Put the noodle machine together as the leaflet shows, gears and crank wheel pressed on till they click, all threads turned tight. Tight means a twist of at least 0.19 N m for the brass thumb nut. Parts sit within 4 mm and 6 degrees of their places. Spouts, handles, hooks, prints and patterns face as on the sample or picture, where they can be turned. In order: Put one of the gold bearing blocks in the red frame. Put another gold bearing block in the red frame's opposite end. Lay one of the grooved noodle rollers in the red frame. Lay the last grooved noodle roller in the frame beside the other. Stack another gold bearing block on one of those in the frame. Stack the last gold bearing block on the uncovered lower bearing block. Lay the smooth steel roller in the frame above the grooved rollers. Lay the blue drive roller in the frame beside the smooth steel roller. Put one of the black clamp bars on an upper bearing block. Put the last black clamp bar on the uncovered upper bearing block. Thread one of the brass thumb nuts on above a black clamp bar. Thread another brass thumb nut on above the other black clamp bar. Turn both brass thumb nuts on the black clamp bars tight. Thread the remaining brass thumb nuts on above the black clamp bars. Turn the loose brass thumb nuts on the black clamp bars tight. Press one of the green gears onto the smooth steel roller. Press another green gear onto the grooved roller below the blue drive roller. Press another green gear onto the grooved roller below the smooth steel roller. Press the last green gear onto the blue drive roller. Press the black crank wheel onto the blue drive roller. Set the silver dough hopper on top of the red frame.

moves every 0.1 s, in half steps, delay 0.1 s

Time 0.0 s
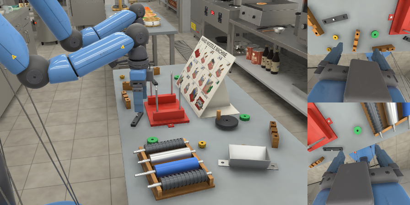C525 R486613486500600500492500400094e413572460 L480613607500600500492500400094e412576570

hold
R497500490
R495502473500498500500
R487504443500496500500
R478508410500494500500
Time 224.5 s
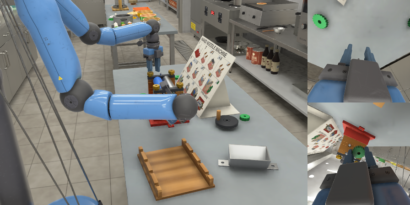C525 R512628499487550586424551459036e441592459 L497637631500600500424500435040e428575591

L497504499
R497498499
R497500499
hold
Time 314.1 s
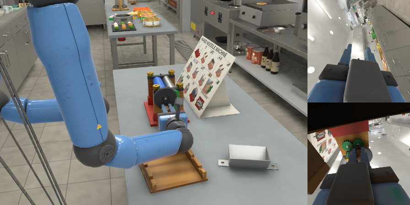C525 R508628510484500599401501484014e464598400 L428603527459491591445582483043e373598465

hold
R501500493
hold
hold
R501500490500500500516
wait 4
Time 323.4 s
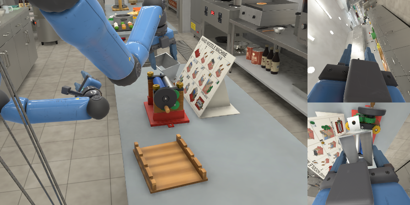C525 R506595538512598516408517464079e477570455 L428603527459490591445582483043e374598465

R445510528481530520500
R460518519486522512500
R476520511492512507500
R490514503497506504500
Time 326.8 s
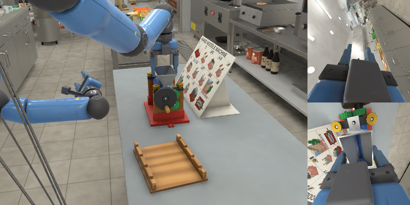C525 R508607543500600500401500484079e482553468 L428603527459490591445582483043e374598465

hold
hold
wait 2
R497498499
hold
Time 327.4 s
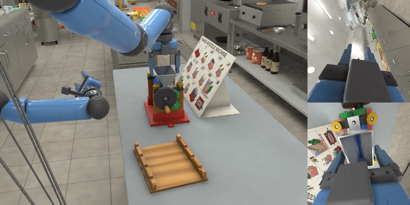C525 R508607543500600500401500484094e482553468 L428603527459490591445582483043e374598465

hold
hold
R502482499 L500500500500500500540
R502460499501500497500 L500500500500500500540
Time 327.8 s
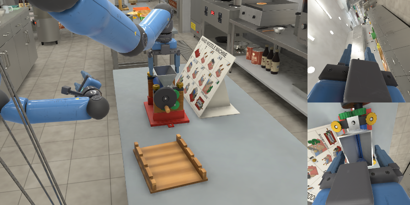C525 R508606543500600500401500484094e482553468 L428603527459490591445582483043e374598465

R501428502506500494500 L499498498500500500540
R502402504512500489500 L499498498500500500540
R505388504521500480500 L499500498500500500540
R506390506528500476500 L500500500500500500529
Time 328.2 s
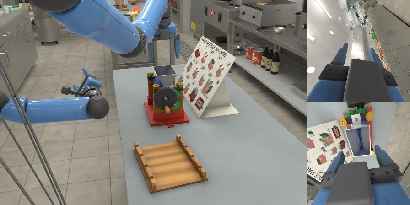C525 R509589544507600507401508485094e481554467 L428603527459490591445582483073e373598465

R505416504523500480500
R504448503513500486500
R502476504507500492500
R502492504
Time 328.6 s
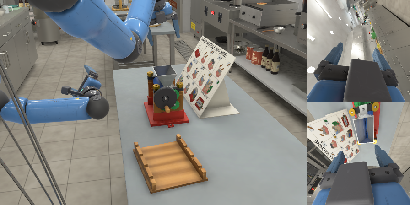C525 R509573545520596522404523487094e478557466 L428603527459490591445582483094e374598465

hold
hold
hold
hold
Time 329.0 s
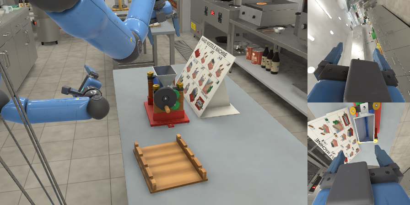C525 R510572545520595522404523487094e478557466 L428603527459490591445582483094e374598465

hold
hold
hold
hold
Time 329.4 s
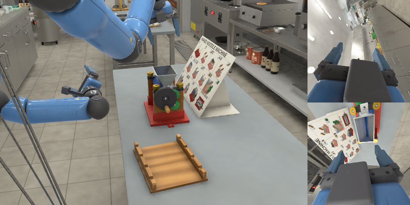C525 R510572545520595522404523487094e478557466 L428603527459490591445582483094e374598465

hold
hold
hold
hold
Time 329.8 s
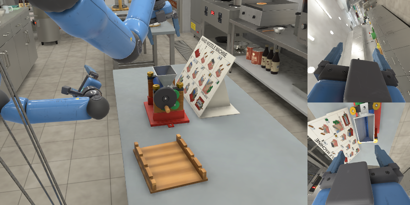C525 R510572545520595522404523487094e478557466 L428603527459490591445582483094e374598465

done
